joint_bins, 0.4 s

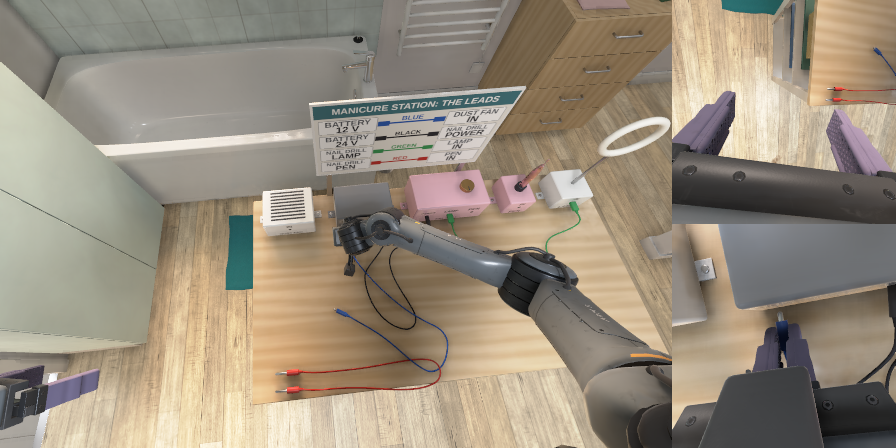R joints 32 28 -59 81 -38 -60 106, 526 -166 890, 40 -10 -91, -23 -97 0, 11. L joints 105 97 -98 134 -79 11 -72, 328 376 1215, 16 -27 -95, -37 -91 20, 94. Torso joints 697. Base. Head -19 66. Camera 216 -20 1727, 38 -13 -91, -33 -94 0

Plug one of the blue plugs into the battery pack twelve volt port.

137 126 128 117 123 135 129 0 129 127 129 128 127 129 129 255 127 128 128 128 128 128
